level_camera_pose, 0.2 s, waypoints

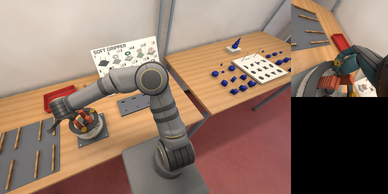R -361 534 272, 0 100 0, -74 0 67, 17, tips 14 23 104, 20 52 105, 10 53 105. Base. Camera 663, 0 80 59, 100 0 0
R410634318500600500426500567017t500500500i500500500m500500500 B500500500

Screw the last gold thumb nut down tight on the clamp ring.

R409633318500600500426500567001t504538480i497481493m495482491
